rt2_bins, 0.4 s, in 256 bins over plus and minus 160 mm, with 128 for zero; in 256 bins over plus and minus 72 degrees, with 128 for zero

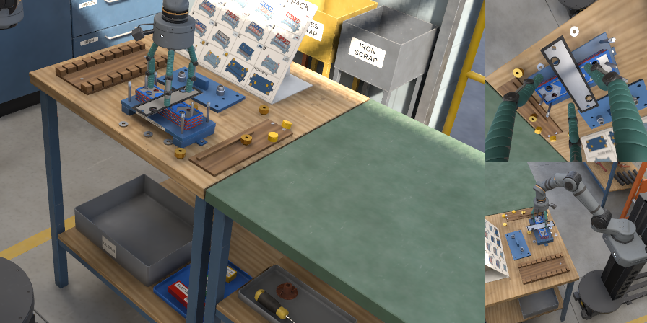R 483 -360 963, -4 0 -100, -23 97 1, 98. Base. Camera -559 -1476 1812, 64 52 -57, 68 -73 10

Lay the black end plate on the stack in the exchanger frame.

0 136 127 119 128 125 109 60 128 128 128
